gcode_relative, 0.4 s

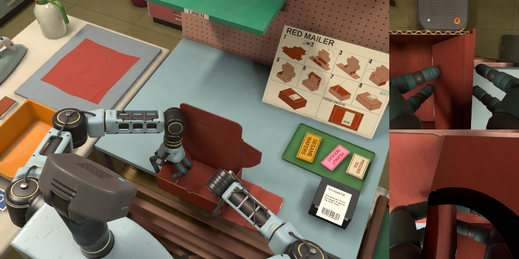R 487 -106 823, 40 2 -92, -5 100 0, 0, tips 19 -6 107, 19 7 107, -19 5 106, -19 -7 107. L 449 103 844, -28 -1 -96, -2 100 0, 47, tips 18 37 120, 19 -26 111, -19 -38 120, -19 34 117. Base. Camera -118 -341 2011, 52 31 -79, 48 -88 -3

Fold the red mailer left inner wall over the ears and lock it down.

T1 G91 G1 X-0.1 Y-0.3 Z0.0 A0.0 B0.0 C0.0 S0.2
T2 G91 G1 X-0.9 Y4.5 Z-3.7 A0.0 B6.9 C0.0 S35.7
T2 M100 (thumb) 0.0 -7.9 -2.1
T2 M100 (index) 0.0 6.9 -3.0
T2 M100 (middle) 0.0 12.4 -2.7
T2 M100 (ring) 0.0 -11.7 -2.6
